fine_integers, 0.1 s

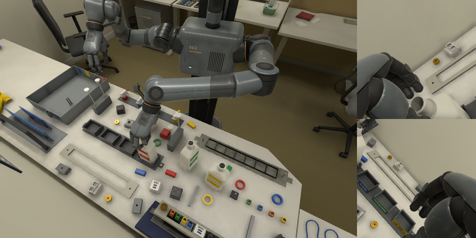R 333 -431 321, 0 0 -100, 100 2 0, 37, tips 17 20 124, 26 74 125, 6 74 125, -13 40 67. L 577 -159 202, -1 -2 -100, -98 22 0, 38, tips 17 -19 124, 26 -74 125, 6 -74 124, -13 -40 66. Base. Camera 883 72 794, -58 -17 -79, -27 96 0
33271,-43139,32099,-21939,-22471,9,3703,1655,2037,12378,2597,7376,12487,560,7402,12491,-1310,4019,6671,57704,-15946,20163,19550,-24380,154,3796,1691,-1942,12371,2597,-7376,12473,560,-7400,12426,-1311,-4026,6627,0,0,0

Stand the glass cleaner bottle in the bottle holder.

33779,-41631,31579,-20628,-23677,8,3764,1644,1995,12384,2555,7409,12490,560,7431,12498,-1312,4019,6684,57522,-14069,22546,19868,-24123,153,3799,1645,-1945,12372,2613,-7382,12471,560,-7408,12422,-1327,-4024,6638,0,0,1
